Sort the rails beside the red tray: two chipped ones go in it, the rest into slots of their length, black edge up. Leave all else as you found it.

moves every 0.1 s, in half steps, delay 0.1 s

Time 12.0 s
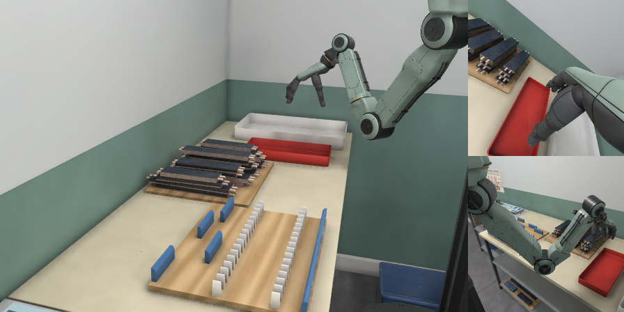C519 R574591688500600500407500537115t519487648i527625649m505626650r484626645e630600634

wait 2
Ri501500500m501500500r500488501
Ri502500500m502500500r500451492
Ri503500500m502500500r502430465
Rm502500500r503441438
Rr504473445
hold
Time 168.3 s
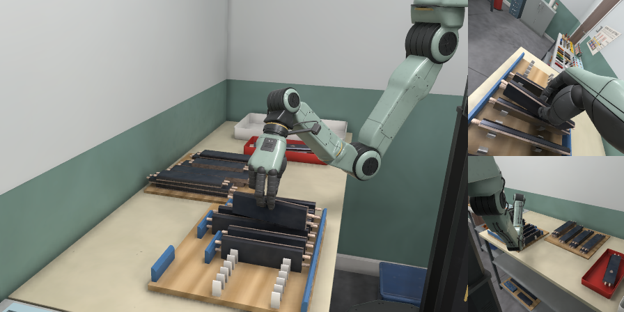C519 R524618507498600501460500408011t520542648i530572650m508572650r487551567e596609563

R486498441498488500500
R490498465498494501500t501518494i498489496m500490495
R496498485
R497498495498498500500
R498498500
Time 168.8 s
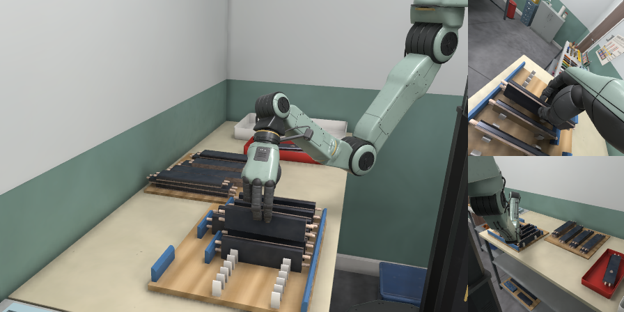C519 R520618490500600501471501404011t520542648i530571650m508571649r487551567e590603555

hold
hold
R501522502498500501500
R503544503
R503544503
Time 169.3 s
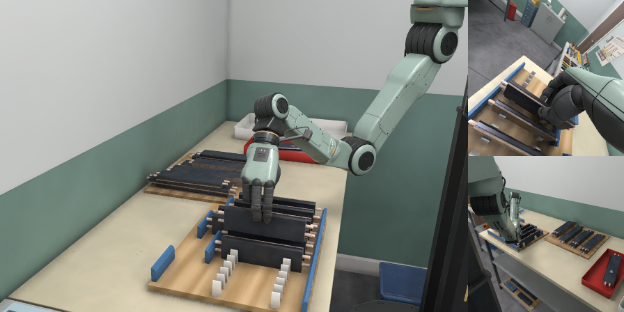C519 R520620490500600499472499404011t520542648i530571650m508571649r487551567e590604556

R500532500
R500526500
R500522500
R500514500
R500508500
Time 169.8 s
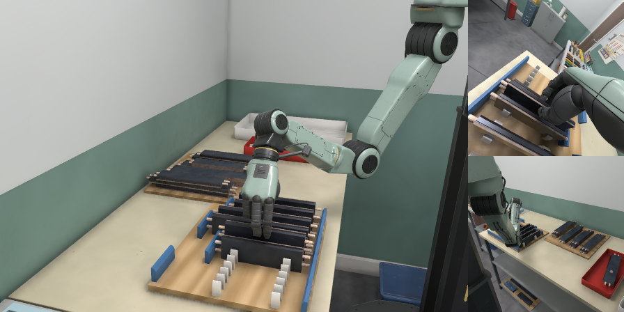C519 R520630490500600499472499404011t520542648i530571650m508571649r487551567e594607558

hold
hold
R500502500t501514495i499492497m499493497
R500504500t500505499i500497499m500498499
Rt500499500i500501500m500501500
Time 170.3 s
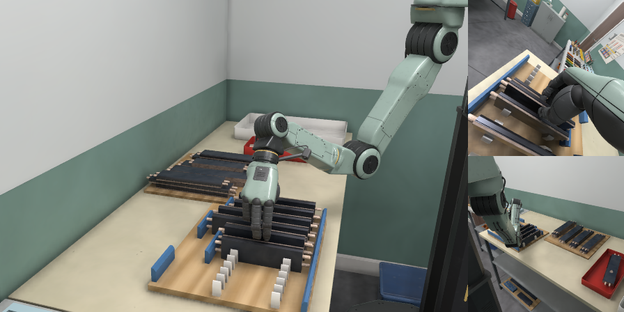C519 R520631490500600499472499404011t520542648i530571650m508571649r487551567e594607558

R500502502
R500498502t500499500i500501500
R500492502t500499500m500500499
R496488509498508500500t500497500i500503500m500503500
R491486520498516500500t500493500i500507500m500507500r500498504
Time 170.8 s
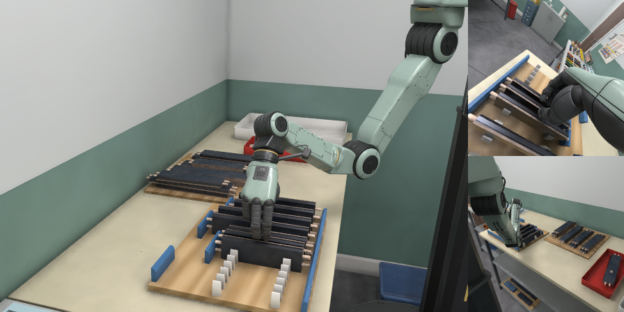C519 R520630490500600499472499404014t520540648i530573650m508573649r487551567e594607558

R483492537499530498500t500490501i500510500m500510501r500497507
R473496553499544496500t500488500i500511500m500511500r500497508
R464498572499558496500t500488500i500511500m500511500r500499507
R457498584497568495500t500488500i500511500m500511500r500500505
R455502590497574497500t500488500i500511500m500511500
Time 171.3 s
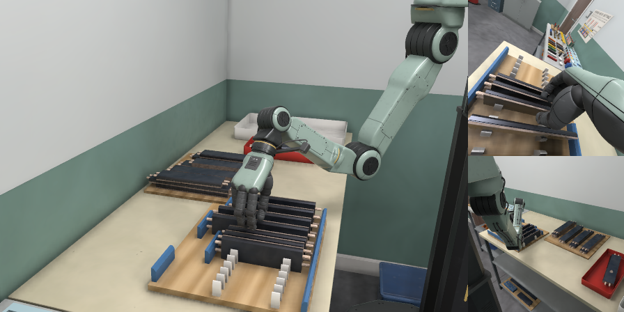C519 R514628502502600497440499420041t520526648i530587650m508587649r487548576e597610563

R455502592497576497500t500488500i500511500m500511500r500500502
R453502591497576497500t500490500i500509500m500509500
R454502590496576499500
R455504592496576499500
R455504592496574501500
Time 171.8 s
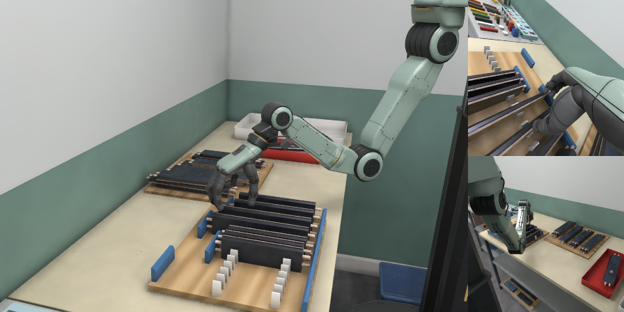C519 R501628527501600490402499479073t520510649i531602650m509602650r487548579e600613569

R455502592496574501500
R455502590496576501500
R455504590497578503500
R455504590497576503500
R455506590497576503500
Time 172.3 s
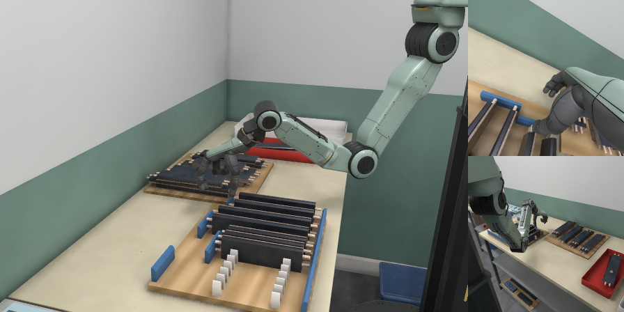C519 R489629553492599487413499550074t520509649i530603650m509603650r487548579e596611570

R455506590497576503500
R456508588499576506500
R456508586501574506500
R460506579501568504500
R465504570501560504500
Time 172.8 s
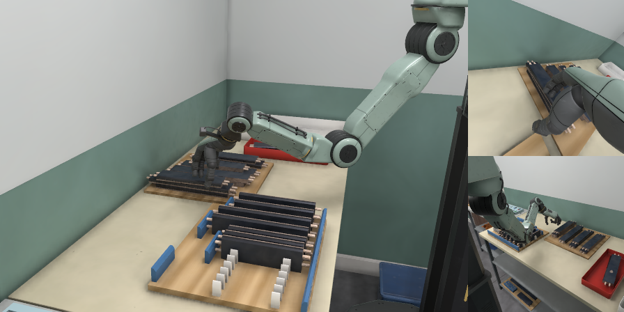C519 R477631575480598492462500592074t520509649i530603650m509603650r487548579e582602571

R468504562501554504500
R471504553501548504500
R475502545501540502500
R481502535501530502500
R490500522501520502500
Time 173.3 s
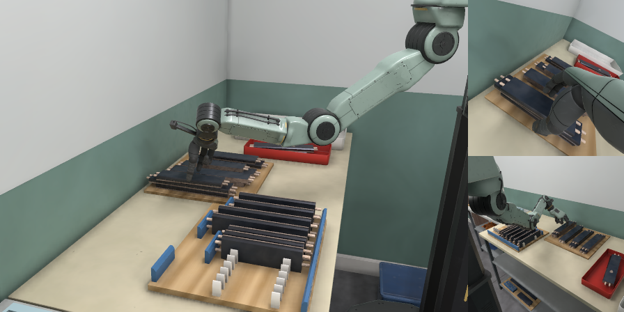C519 R467632595476597505518499598074t520509649i530603650m509603650r487548579e565585573

R498500510
R500498502
hold
hold
hold
R501518502498500500500t500504500i500498500m500498500
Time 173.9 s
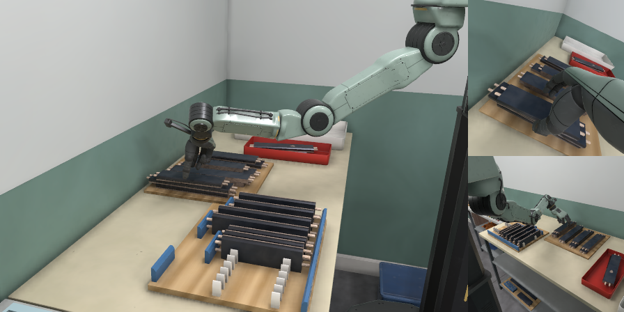C519 R466632598475597508526499596074t520509649i530603650m509603650r487548579e561580574

R503534503t500507500i500495500m500495500
R501534502
R500524500t500505500i500495500m500495500
R500512500t500504500i500495500m500495500
Ri500495500m500495500
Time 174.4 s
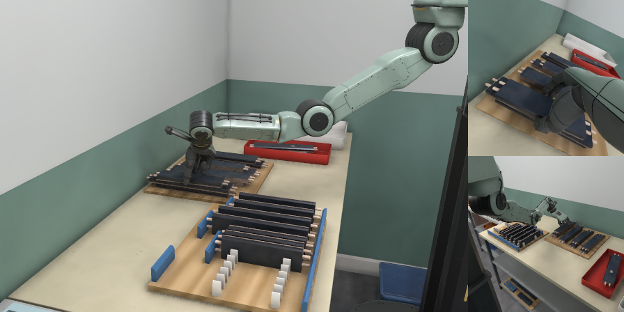C519 R466639598475597507526500596063t520516649i530598650m508598650r487548579e561580574

Rt500503500i500495500m500495500
Rt499500500i500499500m499500500
Rt500507499i500498499m500498499r500501499
Rt501515498i500495499m500495498r500500496
Rt501519497i499492499m500492498
R500498500t501517498r500500496
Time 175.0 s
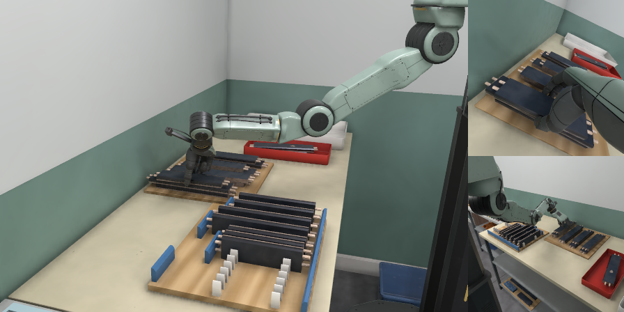C519 R466640598475597507526500596056t520519648i531594650m508594649r487549578e562580574

R500492500t501518497i499490499m499490498r500500497
R502484500r500500497
R505482505500498500500r500501497
R510486511500496500500r500501497
R523490522500492500500
